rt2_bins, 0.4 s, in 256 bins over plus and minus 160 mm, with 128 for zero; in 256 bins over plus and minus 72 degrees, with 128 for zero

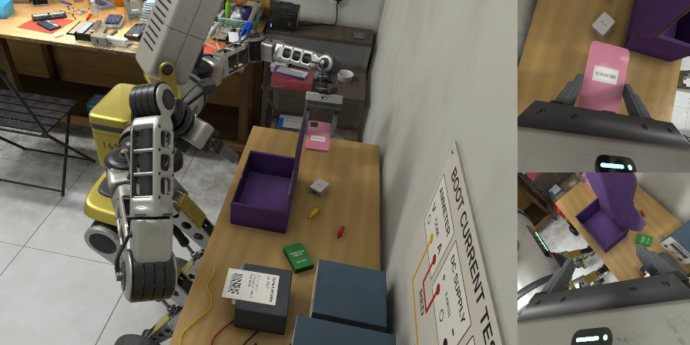R 223 -169 318, 31 56 -77, 88 -47 1, 110. L 428 273 93, 3 -55 -84, -100 -5 -1, 71. Base. Camera 458 -879 878, -14 75 -65, 97 22 5

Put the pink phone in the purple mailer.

0 128 128 128 128 128 128 0 67 127 143 129 128 127 128 128 128 128
